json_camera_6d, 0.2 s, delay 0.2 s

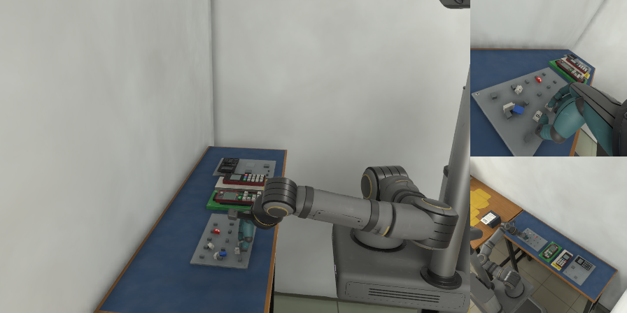R 13 207 933, -28 90 33, -8 -36 93, 10, tips 14 23 90, 14 56 92, 6 36 62. Base. Camera 538, 0 -94 -35
{"arm": {"position": [0.013, 0.207, 0.933], "rotation": [-0.956, -0.236, -0.173, -0.079, -0.360, 0.930], "gripper": 0.010, "thumb": [0.014, 0.023, 0.090], "index": [0.014, 0.056, 0.092], "middle": [0.006, 0.036, 0.062]}, "base": [0.000, 0.000, 0.000]}

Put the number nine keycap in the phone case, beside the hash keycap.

{"arm": {"position": [0.016, 0.214, 0.934], "rotation": [-0.958, -0.230, -0.169, -0.082, -0.346, 0.935], "gripper": 0.010, "thumb": [0.014, 0.023, 0.090], "index": [0.014, 0.056, 0.091], "middle": [0.005, 0.036, 0.062]}, "base": [0.000, 0.000, 0.000]}
